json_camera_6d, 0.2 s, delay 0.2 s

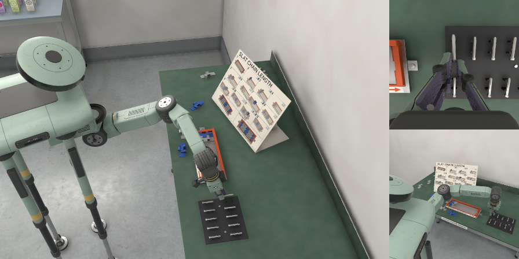R 107 266 1684, 28 63 73, 15 72 -68, 8. Base. Camera 2349, -1 -68 -73
{"arm": {"position": [0.107, 0.266, 1.684], "rotation": [0.947, -0.302, -0.111, 0.150, 0.720, -0.678], "gripper": 0.008}, "base": [0.000, 0.000, 0.000]}

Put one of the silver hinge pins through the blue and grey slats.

{"arm": {"position": [0.081, 0.217, 1.729], "rotation": [0.949, -0.293, -0.113, 0.149, 0.738, -0.658], "gripper": 0.000}, "base": [0.000, 0.000, 0.000]}
